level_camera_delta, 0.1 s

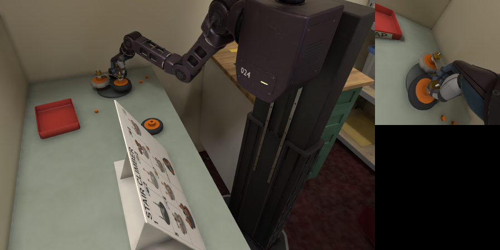R -293 643 1097, 1 100 0, -86 1 51, 17, tips 15 25 104, 20 55 104, 5 55 104, -8 34 52, -17 33 47. Base. Camera 746, 2 65 76, 100 -2 0

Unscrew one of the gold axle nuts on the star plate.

R500499502499435501486t500526489i498488496m500488495r500500499l500500499 B500500500
